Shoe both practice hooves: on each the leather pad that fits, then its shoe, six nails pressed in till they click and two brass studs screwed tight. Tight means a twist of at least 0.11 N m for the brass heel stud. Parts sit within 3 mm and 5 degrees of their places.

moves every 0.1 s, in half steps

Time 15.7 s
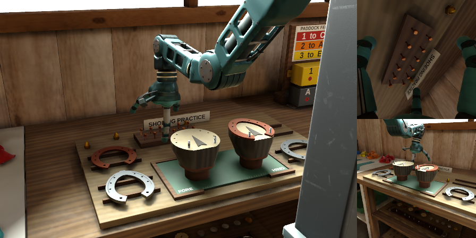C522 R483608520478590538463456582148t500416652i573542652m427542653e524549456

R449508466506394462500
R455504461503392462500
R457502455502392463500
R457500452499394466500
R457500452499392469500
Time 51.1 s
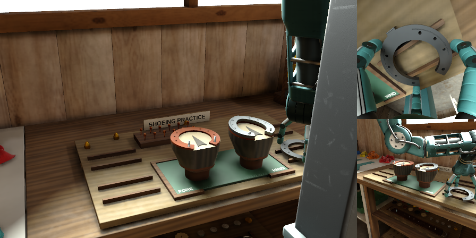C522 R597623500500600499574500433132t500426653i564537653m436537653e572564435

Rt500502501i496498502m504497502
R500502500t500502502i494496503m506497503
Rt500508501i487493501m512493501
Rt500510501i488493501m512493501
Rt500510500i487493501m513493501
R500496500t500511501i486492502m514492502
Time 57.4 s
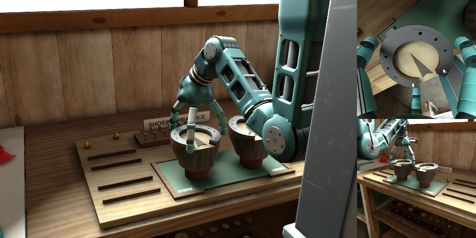C522 R512598470500600500575500434148t500417653i571541653m429541653e555570407

hold
hold
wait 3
R500478500t500504500i497498500m503499500
R499458507501500499500t500509500i493496500m507496500
R500456538t500511499i491495499m509495499
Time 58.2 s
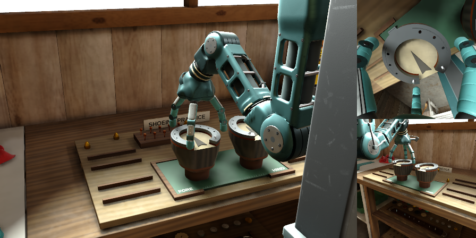C522 R512594470500600500575500434142t500421653i569540653m431540653e553570409

R501470572t500509499i491495499m509495499
R503488599t500507500i491495500m509495500
R504500610t500505500i490494500m510494500
R504504613t500505500i490494500m510494500
R502506609500500500500t500506500i490494500m510494500
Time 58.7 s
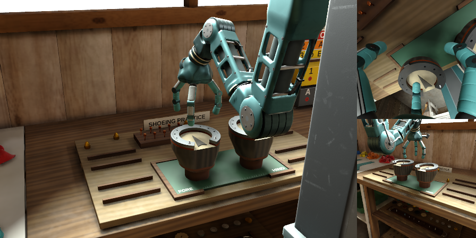C522 R512591494500600500575499434110t500434652i553531653m447531653e546567429

R502514606t500507500i490494500m510494500
R502526603t500508500i490494500m510494500
R502546595t500508500i490494500m510494500
R503564585t500509500i490494500m510494500
R503572576t500509500i490494500m510494500
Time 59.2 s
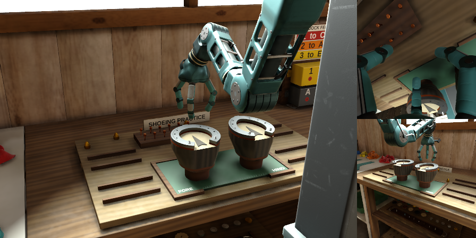C522 R513600519501600499575499434079t500446652i538522653m461522653e543560447

R501568569t500510500i489494500m511494500
R500554555t500512500i489494500m511494500
R501538537t500512500i489494500m511494500
R499518518t500512500i489494500m511494500
R499506504t500512500i489494500m511494500
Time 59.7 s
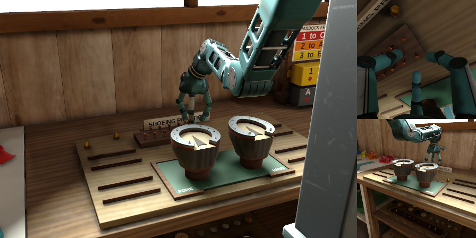C522 R513612531501600499575499433043t500464652i523513653m477513653e542555456

Rt500512500i495497500m505497500
Rt500512500i495497499m505497499
Rt500509500i498499499m502499499
Rt500504498i490494496m510494496
Rt500502500i499499500m501499500
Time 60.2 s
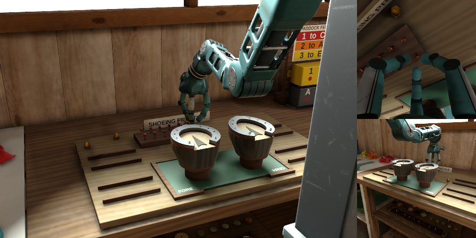C522 R513612531500600500575500433019t500480652i514508652m486508652e542555455

Rt500503499i498499499m502499499
Rt500510496i492495495m508495495
Rt500502500i502501501m498501501
Rt500502500i497498499m503498499
Rt500496503i506504504m494504504
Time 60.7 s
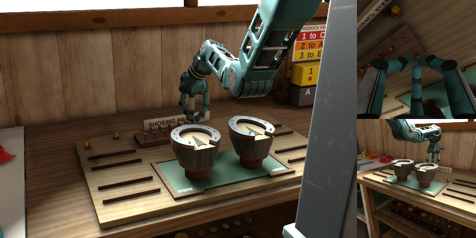C522 R513612531500600500575500433010t500485651i510506650m490506650e542555455

Rt500498502
hold
hold
hold
R501508499
R501518499
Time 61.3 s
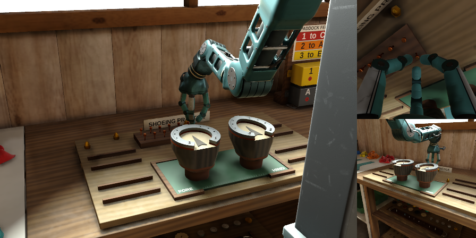C522 R513612531500600500575500434017t500482653i514508653m486508653e542555455

R503526497
R501528499t500504500i497498500m503498500
R501522499t500506500i495497500m505497500
R500516500t500506500
Rt500506500i495497500m505497500
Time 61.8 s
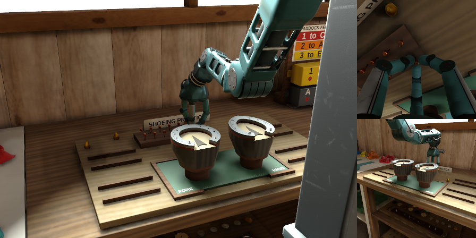C522 R514618531500600500575500434008t500488653i511506653m489506653e542555455

Rt500506500i495497500m505497500
Rt500503498i495497497m505497497
R500502500t500508494i489494492m511494492
Rt500512492i483491488m517490488
Rt500513493
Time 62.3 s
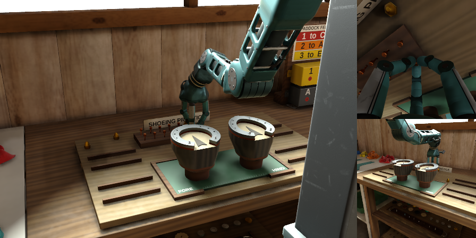C522 R514619531500600500575500433004t500490652i509505652m491505652e542555455

R500496500
R501476499
R507454496
R526440481500502500500
R548436460500504500500
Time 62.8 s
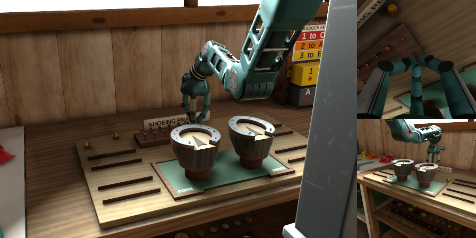C522 R515611529500600500574500433003t500490652i508505652m491505652e543557453

R566436444500506500500
R571436438499508501500
R574440438497508500500
R574440438499508499500
R574442438499506499500
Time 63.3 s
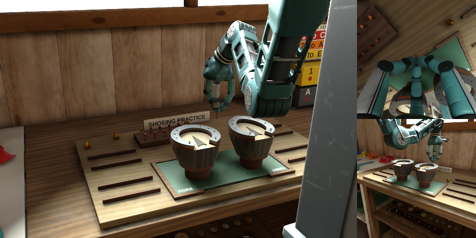C522 R533595515500600501570501429003t500490652i508505652m491505652e551563441

R576446437497506500500
R580458432497508500500
R584474431499508499500
R584490431499508499500
R577500435497506500500
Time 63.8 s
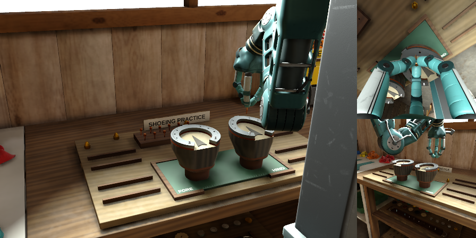C522 R553585498500600501565501424003t500490652i508505652m491505652e557567431

R562506448497504500500
R543508466499504499500
R522508482
hold
hold
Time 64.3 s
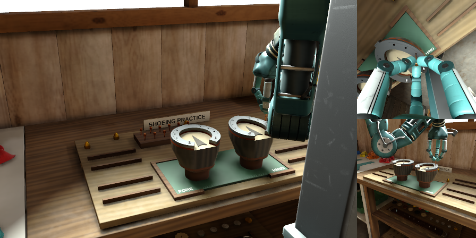C522 R563587490500600500563500422003t500490652i508505652m491505652e558568425

hold
R500502500
R501506499
R501510496
R500512497
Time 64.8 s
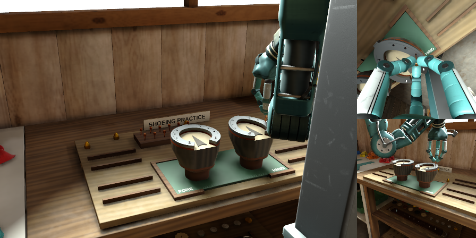C522 R563588489500600500563500423003t500490652i508505652m491505652e558568424

R500512500
R501512501
R501512501
R500512500
R499512501
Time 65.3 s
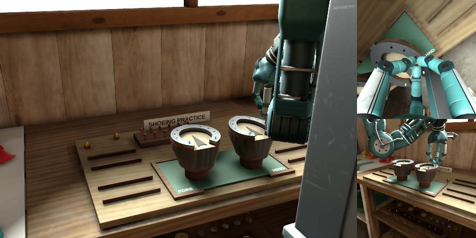C522 R563591489500600500563500422003t500490652i508505652m491505652e558568423

R499512501
R499514501
hold
hold
R500504500
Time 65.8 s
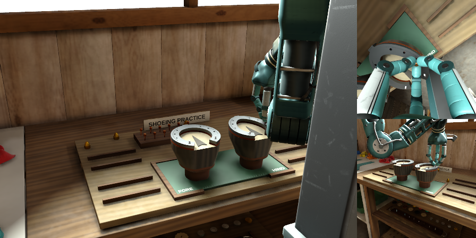C522 R563593490500600500563500423003t500490652i508505652m491505652e557569422

hold
Rt500510495i487492492m514492491
Rt500504498i494497497m506497497
R500502500t500499500i501500500m499500500
R500500500t500499500
Rt500499500i501501500m499501500
R500492500t500498500i502501500m498501500
R500486500t500501499i499499499m502499499
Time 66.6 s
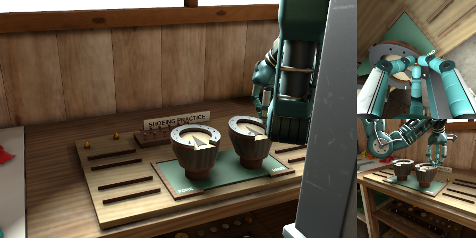C522 R563592490500600500563500422008t500488653i511506652m489506653e558569422

R500480500t500507497i492495496m508495496
R500482500t500511495i486492492m514492492
Rt500499501i501501501m499500501
Rt500501502i499499502m501499502
R500502500
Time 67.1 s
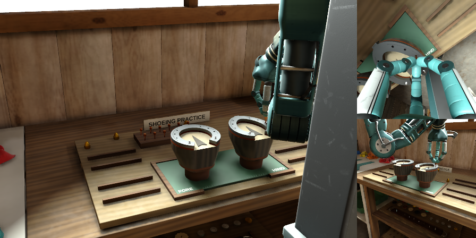C522 R563589490500600500563500423001t500491652i508504651m492504652e558568424

R500504500t500504500i497498500m504498500
R500510500t500504498i495497497m505497497
R499518499t500509495i489493493m512493493
R499522499t500511494i486492491m514492491
R500526500t500507497i492495496m508495496
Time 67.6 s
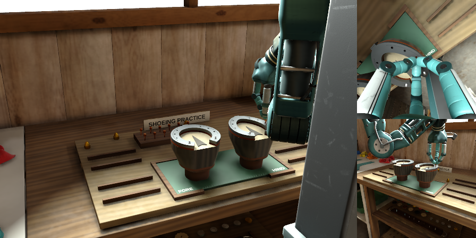C522 R563591490500600501563500422000t500493652i507504652m494504652e558568422

R500528500
R500526500
R500520500
R500516500
hold
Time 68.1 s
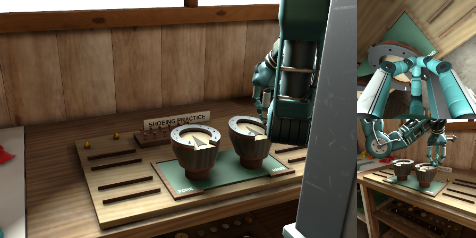C522 R563594490500600501563501422000t500492653i507504653m494504653e557569421

hold
R493496504t500506497i493496496m507496496
R483480512t500501498i498499497m502499497
R454480531t500494499i505503499m495503499
R427492549t500491500i508504500m492505500
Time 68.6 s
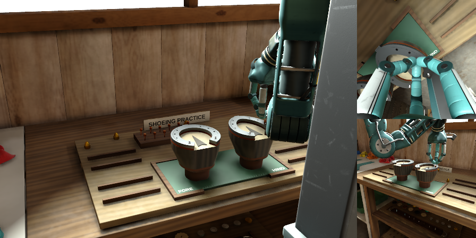C522 R559591492500600500563500422002t500491652i508504652m492504652e557568424

R410504558
R407508561
R409518563
R410530561
R413540558500498500500
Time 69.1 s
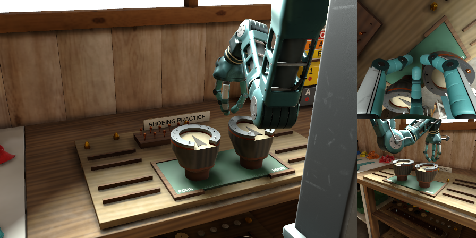C522 R536595508501600499563499423017t500483653i514508653m485509652e551566435

R416544558
R417548557
R417548557
R420546554
R425542551
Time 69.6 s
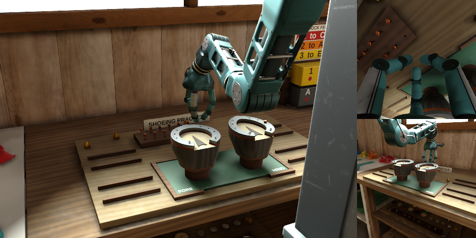C522 R514606522501600499564498423017t500483653i514508653m485509652e543560447

R442534539
R461524527
R482512513
hold
R501500501501500501500
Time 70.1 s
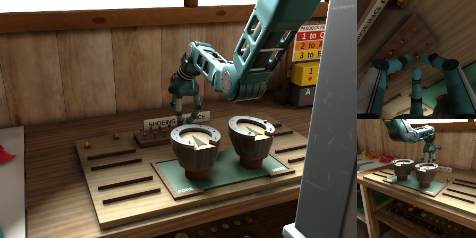C522 R505612528501600499564499423017t500483653i514508653m485509652e538556453

hold
R500502500
R499510499
R499518499
R500524500501500501500
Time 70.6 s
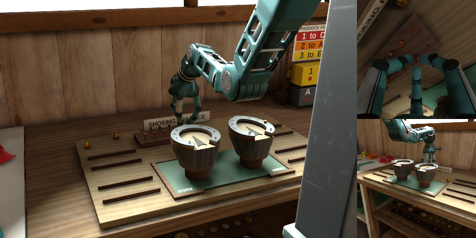C522 R505614528500600500564499423017t500483653i514508653m485509652e538556453

R500526500t500503500i497499500m502499500
R500524500t500505500i496497500m504497500
R500516500t500505500
R499508501t500505500i495497500m505497500
Rt500505500i495497500m505497500
